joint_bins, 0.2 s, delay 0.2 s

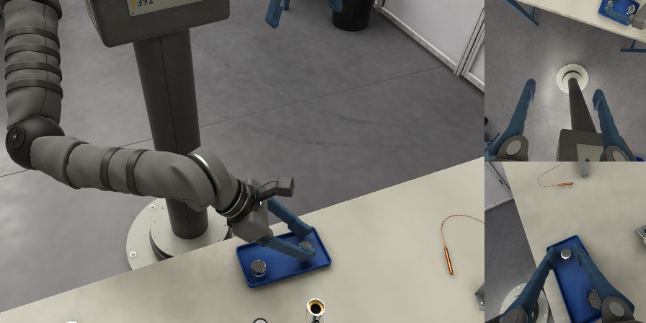R joints 54 20 -55 80 -131 69 -41, 660 32 29, 30 64 -71, 90 -43 0, 33. L joints 103 45 -68 122 -121 144 -154, 374 181 311, 0 0 -100, 0 -100 0, 124. Camera 1003 -263 698, -62 31 -72, 45 89 0

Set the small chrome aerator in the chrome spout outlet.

128 128 128 127 128 128 128 29 128 128 128 128 128 128 128 255
